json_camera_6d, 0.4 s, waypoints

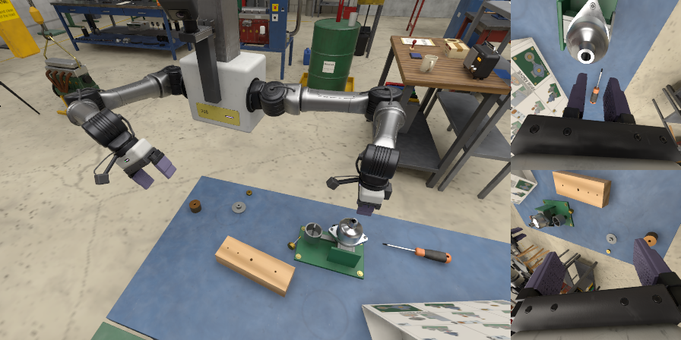R -269 19 657, 56 70 44, -80 31 51, 94. L 314 105 684, 10 73 68, 30 -67 68, 26. Base. Camera 787, -2 -72 -69
{"right": {"position": [-0.269, 0.019, 0.657], "rotation": [-0.224, 0.639, -0.736, -0.800, 0.311, 0.514], "gripper": 0.094}, "left": {"position": [0.314, 0.105, 0.684], "rotation": [-0.947, -0.136, 0.291, 0.304, -0.671, 0.677], "gripper": 0.026}, "base": [0.000, 0.000, 0.000]}

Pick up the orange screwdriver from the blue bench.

{"right": {"position": [-0.209, 0.011, 0.696], "rotation": [-0.248, 0.666, -0.703, -0.506, 0.530, 0.680], "gripper": 0.094}, "left": {"position": [0.435, 0.115, 0.682], "rotation": [-0.944, -0.114, 0.311, 0.305, -0.666, 0.681], "gripper": 0.026}, "base": [0.000, 0.000, 0.000]}
